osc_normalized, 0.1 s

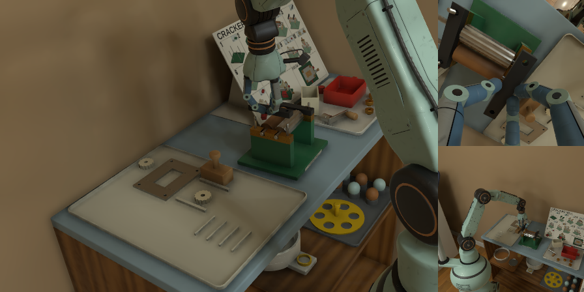R 304 -418 172, -4 -8 -100, 32 94 -9, 16, tips 0 -22 147, 9 9 144, -10 9 144. Base. Camera 113 622 713, 25 -82 -52, -97 -24 -9

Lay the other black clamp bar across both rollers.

[0.000, 0.000, -0.010, -0.004, -0.009, 0.000, 0.98, 0.000, 0.000, 0.000, 0.000, 0.000, 0.000, 0.000, 0.000, 0.000, 0.000, 0.000, 0.000]
